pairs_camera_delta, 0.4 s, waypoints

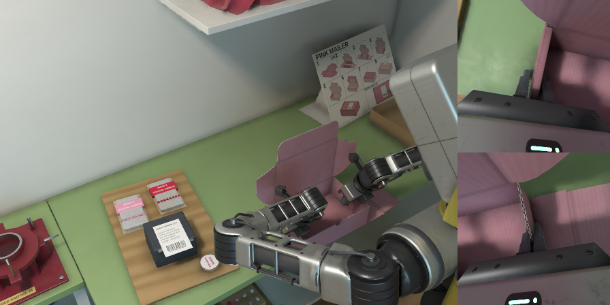R 365 150 1464, -22 48 85, 85 -34 40, 3. L 161 233 1363, -26 52 82, 85 -27 44, 18. Base. Camera 1060, -2 -78 -63

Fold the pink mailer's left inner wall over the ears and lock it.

R: position x=+3 y=+7 z=+7 rotation rx=+0.5 ry=-0.4 rz=-0.4 grip=+28 | L: position x=-2 y=-4 z=+8 rotation rx=+4.1 ry=+1.2 rz=-2.5 grip=-18 | base forward=+0 left=+0 turn_left=+0.0
